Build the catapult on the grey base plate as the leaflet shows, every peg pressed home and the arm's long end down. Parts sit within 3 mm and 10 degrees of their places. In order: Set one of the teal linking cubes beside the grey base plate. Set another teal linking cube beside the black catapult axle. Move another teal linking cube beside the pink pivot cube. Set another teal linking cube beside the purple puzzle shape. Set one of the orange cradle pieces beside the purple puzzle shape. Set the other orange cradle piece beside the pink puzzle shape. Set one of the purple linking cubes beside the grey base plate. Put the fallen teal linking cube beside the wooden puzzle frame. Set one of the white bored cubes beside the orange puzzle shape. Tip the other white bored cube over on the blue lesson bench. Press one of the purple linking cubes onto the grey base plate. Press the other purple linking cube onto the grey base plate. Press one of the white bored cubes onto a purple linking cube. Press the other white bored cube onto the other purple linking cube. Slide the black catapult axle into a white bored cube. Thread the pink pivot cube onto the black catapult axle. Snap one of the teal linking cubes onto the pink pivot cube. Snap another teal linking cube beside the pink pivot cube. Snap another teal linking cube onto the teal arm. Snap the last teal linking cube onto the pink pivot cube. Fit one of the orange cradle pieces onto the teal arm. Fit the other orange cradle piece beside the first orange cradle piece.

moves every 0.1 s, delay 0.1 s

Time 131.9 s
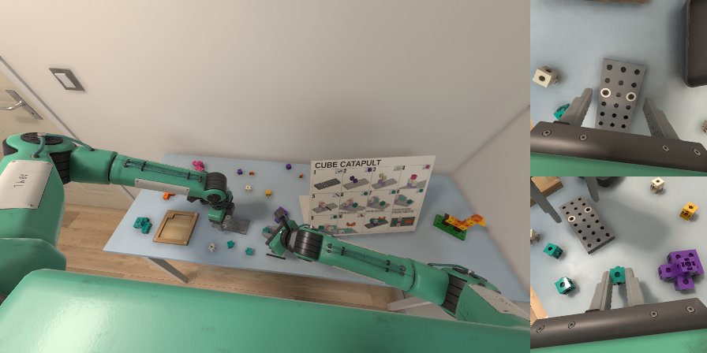C550 R500672325449571548567497575019e615632267 L460673335500600500524500597074e379574321 E506550

R500510500
hold
hold
hold
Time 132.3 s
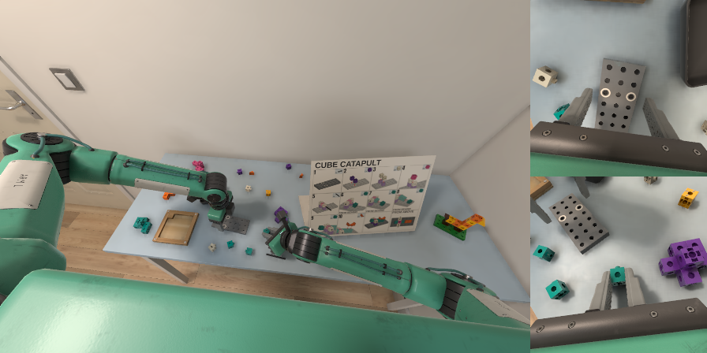C550 R500676326449571549569500572019e614634265 L460673335500600500524500597074e379574321 E506550

R501500499
R501502499
R500503499
R500503499
R500503499
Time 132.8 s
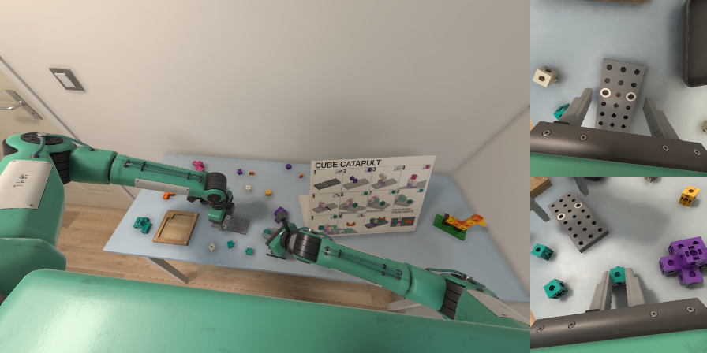C550 R500677326449571549569500572019e614634265 L460673335500600500524500597074e379574321 E506550

R500499499
hold
hold
hold
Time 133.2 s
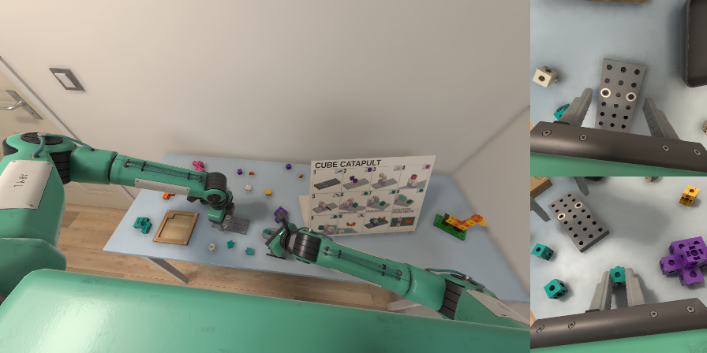C550 R500677326449571549569500572019e614634265 L460673335500600500524500597074e379574321 E506550

R501499499
hold
R501499499500500500513 L500499499500500500460
L500499499500500500460
L500499499500500500472
hold
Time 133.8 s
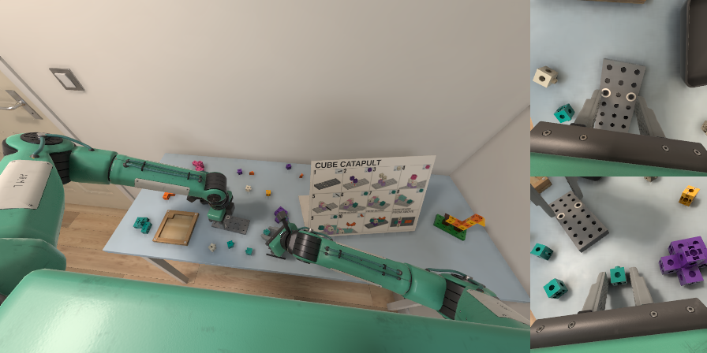C550 R500677326449571549569500572032e614634265 L460673335500600500524500597038e379574321 E506550

L501498501501501500500
R503493496 L505489508503504502500
R507487493 L509480518506508504500
R509485492 L516476534511514508500
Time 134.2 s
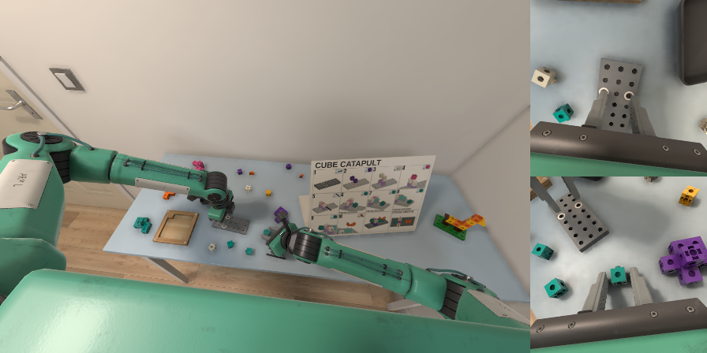C550 R500676325449571549569500572032e615634265 L461672337499600502527499596031e380573322 E506550

R508487493 L521477547515519512500
R504492495 L525483555516521515500e550482528
L526489557516522517500
L526494558516522519500
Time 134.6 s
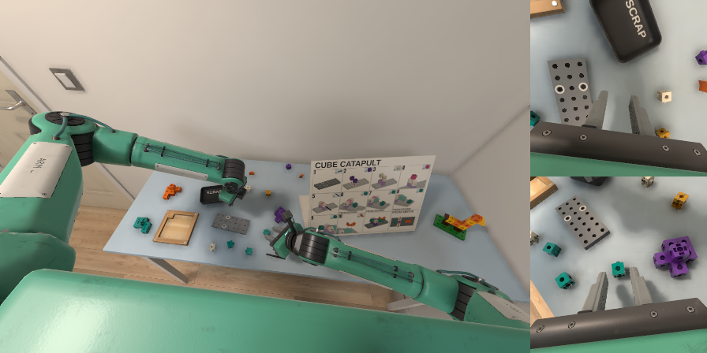C550 R503671323449571549569500572032e618632264 L469663356486596523552487584031e395566332 E506550

L526500557515521520500
L525507555514519521500
L523513550512517520500
L518515537509513516500
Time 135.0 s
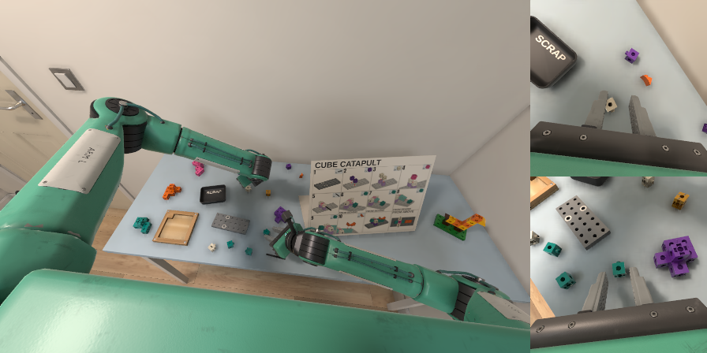C550 R503671322449571549569500572032e618632263 L481664381471582550579491561031e420566339 E506550

L511515523506508511500e525524498
L504509510503504505500
R499500499 L499504502
hold
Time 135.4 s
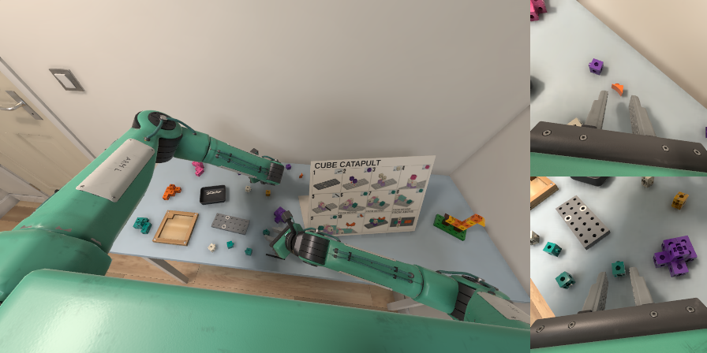C550 R503671322449571549569500572032e617632263 L486670393465571561587501549031e433574340 E506550

hold
hold
hold
hold
R499499499 L498500499
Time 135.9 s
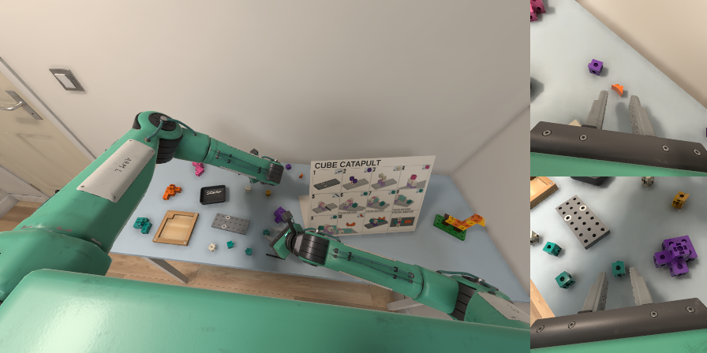C550 R503672322449571549569500572032e618632263 L486670393466571561587500549031e433574340 E506550

hold
L498500499
R499499500
hold
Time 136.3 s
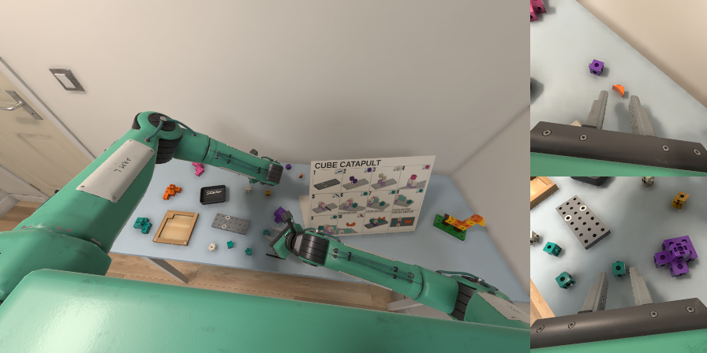C550 R503671322449571549569500572032e618632263 L485670393466571561587500549031e432574340 E506550

hold
L497508504501498499500
L494516509501496499500
R499500499 L492517510501497499500
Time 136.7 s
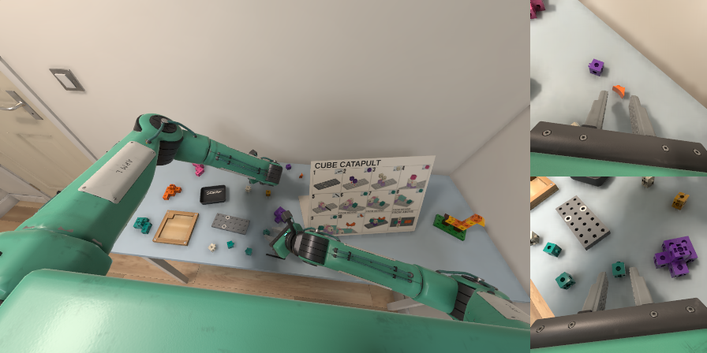C550 R503671323449571549569500572032e618632264 L485673395465571561586499551031e433575340 E506550

L493513510
L495507505
L498501501
hold
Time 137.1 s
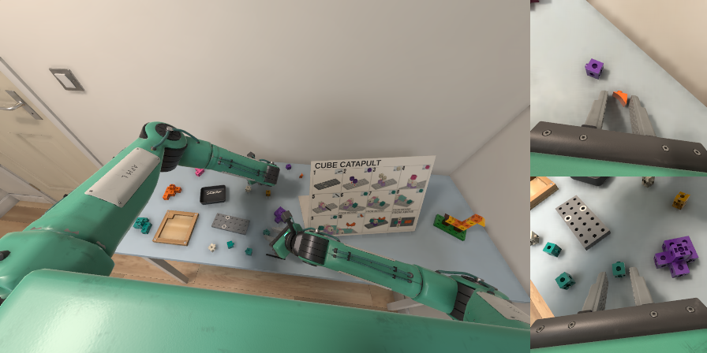C550 R503672322449571549569500572032e617632263 L483678398464571561585499552031e434580338 E506550

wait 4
L500498499
hold
hold
hold
R500499499500500500468 L500499499500500500468
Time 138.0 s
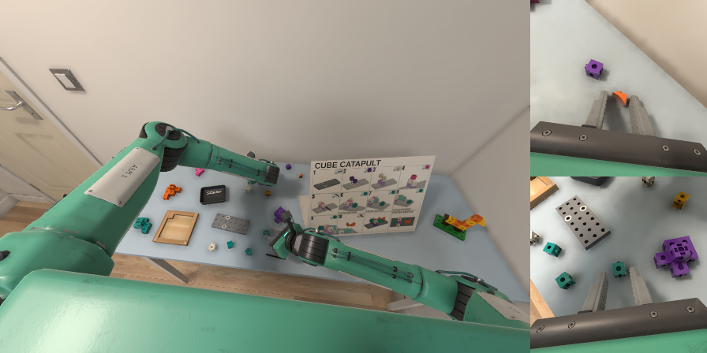C550 R503672322449571549569500572032e617632263 L483678398464571561585498552031e433580338 E506550

hold
hold
hold
L499493499
